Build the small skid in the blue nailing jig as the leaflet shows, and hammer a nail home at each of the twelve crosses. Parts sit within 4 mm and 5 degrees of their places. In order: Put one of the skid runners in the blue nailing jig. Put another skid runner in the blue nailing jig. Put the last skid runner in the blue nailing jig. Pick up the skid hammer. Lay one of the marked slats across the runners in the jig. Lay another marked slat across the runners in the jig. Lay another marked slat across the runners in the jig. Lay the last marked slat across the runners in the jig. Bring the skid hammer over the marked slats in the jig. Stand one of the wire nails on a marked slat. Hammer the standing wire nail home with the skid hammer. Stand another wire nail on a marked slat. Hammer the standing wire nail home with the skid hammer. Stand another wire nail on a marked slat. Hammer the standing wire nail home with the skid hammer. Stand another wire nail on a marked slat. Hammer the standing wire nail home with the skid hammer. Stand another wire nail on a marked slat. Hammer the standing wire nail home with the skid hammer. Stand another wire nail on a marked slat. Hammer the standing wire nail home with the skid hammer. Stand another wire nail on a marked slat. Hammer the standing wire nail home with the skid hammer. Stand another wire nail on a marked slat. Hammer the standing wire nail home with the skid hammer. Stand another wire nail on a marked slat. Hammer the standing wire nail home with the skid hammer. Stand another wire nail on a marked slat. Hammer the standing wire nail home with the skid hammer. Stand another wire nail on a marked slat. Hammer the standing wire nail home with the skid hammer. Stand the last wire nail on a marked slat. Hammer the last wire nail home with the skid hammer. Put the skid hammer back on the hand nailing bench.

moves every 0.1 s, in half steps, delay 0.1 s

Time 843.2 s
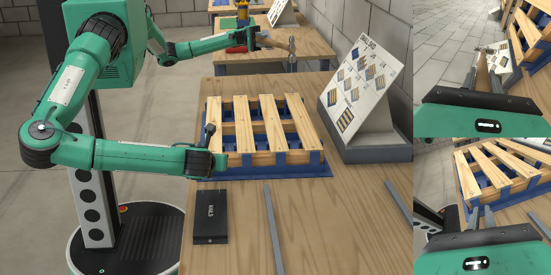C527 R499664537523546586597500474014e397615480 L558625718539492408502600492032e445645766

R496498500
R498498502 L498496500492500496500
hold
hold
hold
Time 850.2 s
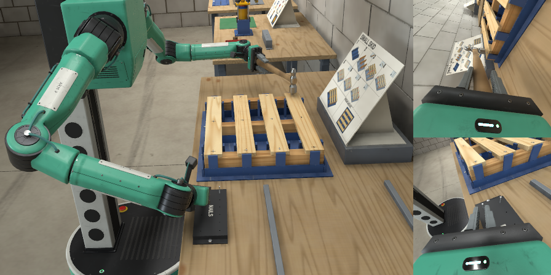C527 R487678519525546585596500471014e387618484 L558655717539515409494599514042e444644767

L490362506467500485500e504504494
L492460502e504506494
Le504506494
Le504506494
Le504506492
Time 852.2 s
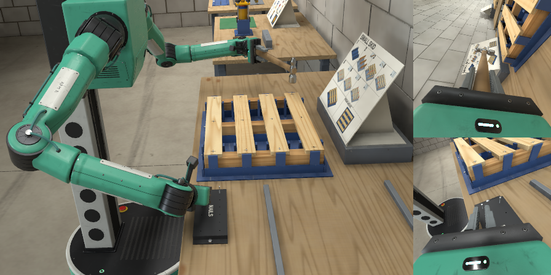C527 R487678519525546585596500471014e387618484 L558638718539497408501600497033e443646765

L498552500512500508500e500490512
L494344506457500483500e496502502
L496470502500500500500e498488512
L498656500553500520500e509478516
L496554500514500508500e500496504
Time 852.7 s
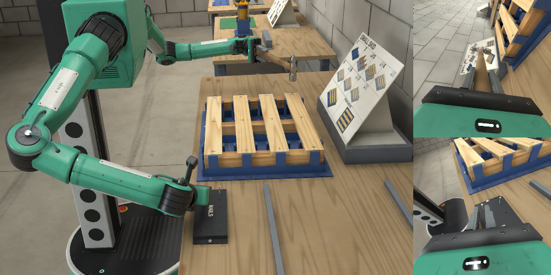C527 R487678519525546585596500471014e387618484 L558650717539510409496599509033e444644767

L494346506455500484500e496512490
L496472502502500500500e500494506
L500658500555500520500e510480514
L496550500514500508500e500498502
L494324506449500482500e498516486
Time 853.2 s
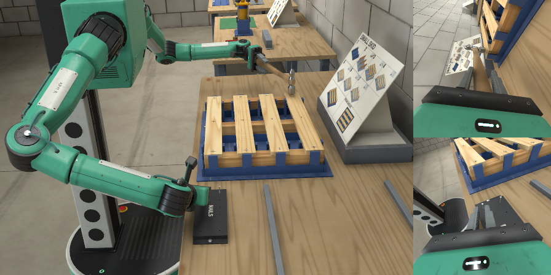C527 R487678519526546585596500471014e387618484 L558657717539518410493598516045e444644768

L490314506455500482500e502508492
L490412504480500489500e504504496
hold
hold
hold
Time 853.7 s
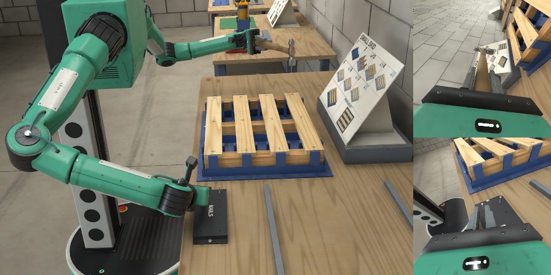C527 R487678519525546585596500471014e387619484 L557629718539491409503600492032e443646766

hold
L498496500492500496500
hold
L498496500492500496500
hold
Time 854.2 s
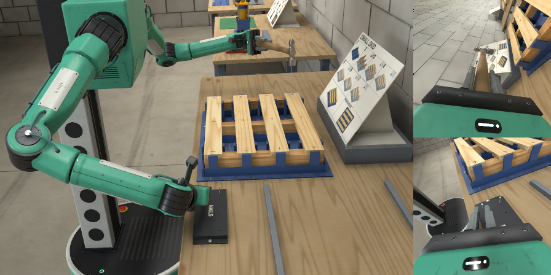C527 R487678519525546585596500471014e387619484 L557629718539490409503600491032e443646766

hold
L502496502
L508522504500500502500
L510652498539500517500
L504742496567500526500e509476518
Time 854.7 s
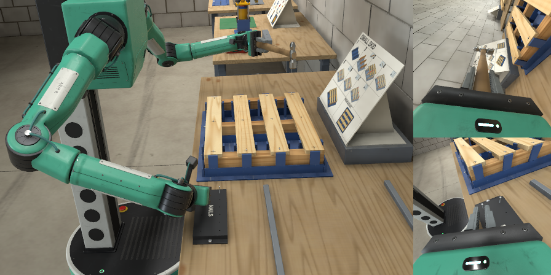C527 R487678519525546585596500471014e387618484 L559635718540496408501600496032e444646766

L496552500512500506500e498488510
L490350506460500487500e494504500
L496466500502500502500e499486516
L498656498555500518500e509476520
L496550500514500508500e498494504
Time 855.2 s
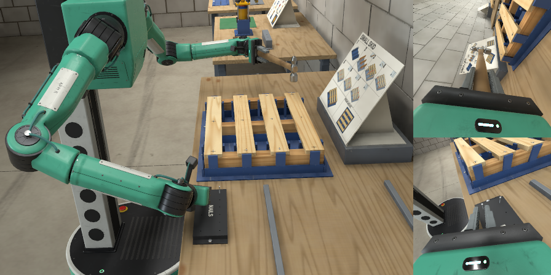C527 R487678518526546585596500471014e387618484 L559651717539509408496600508033e445644767

L494346508457500483500e496510492
L496470502506500502500e498490510
L496658498559500522500e509478518
L494552500516500507500e498494506
L494324508451500482500e498514488
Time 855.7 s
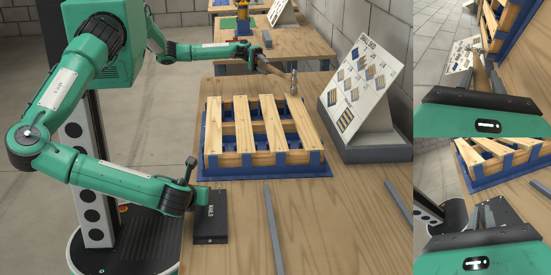C527 R487678519526546585596500471014e387618484 L558657717539517409494599516045e445644767

L492316506455500482500e502508492
L492408504480502489500
L494492500
L498494502496500498500
L498496502
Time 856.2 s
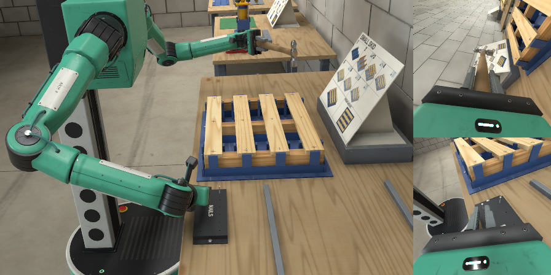C527 R487678519525546585596500471014e387618484 L558630718539492408503600492032e444645766

L496494502492500496500
L492494500
L490520498500500498500
L498652494539498515500e494486514
L502742496565500528500e507478518
